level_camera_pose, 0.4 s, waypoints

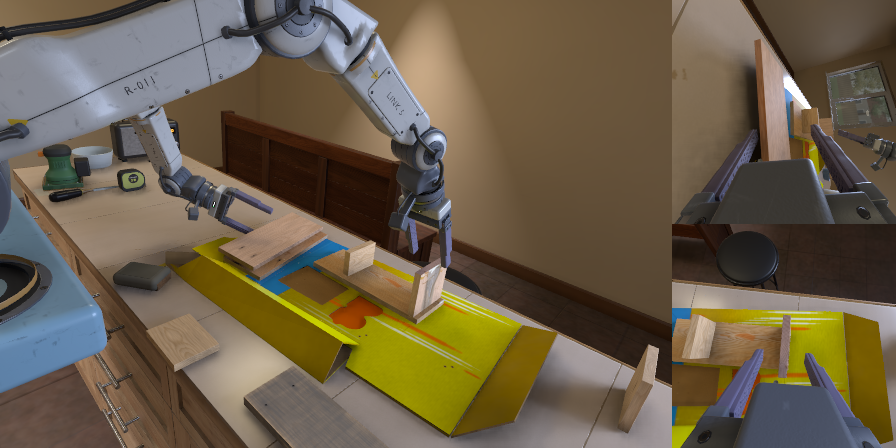R 206 345 680, 29 91 30, 72 0 -69, 60. L -156 428 950, 93 36 -12, 33 -92 -20, 77. Camera 494, 3 40 92, 100 -8 0
R552586420529591530572500431060 L461607488593536488533408480077

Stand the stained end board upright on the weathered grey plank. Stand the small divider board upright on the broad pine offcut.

R551586420529591530572500431060 L452599491593536488533408480069
